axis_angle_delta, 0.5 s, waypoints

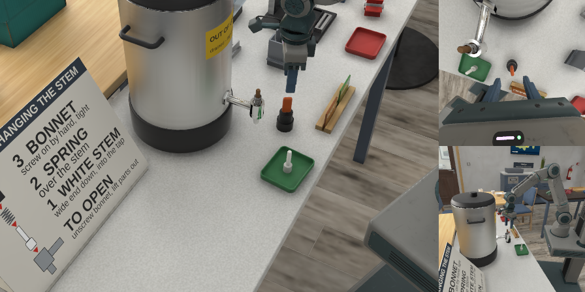R 504 125 156, 1 0 -100, 74 -67 1, 48. Camera -207 962 1105, 51 -45 -73, -66 -76 1

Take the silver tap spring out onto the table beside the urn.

position: 0.1 5.6 6.4; rotation: 0.00 0.02 -1.00 19.5; gripper: 3.2
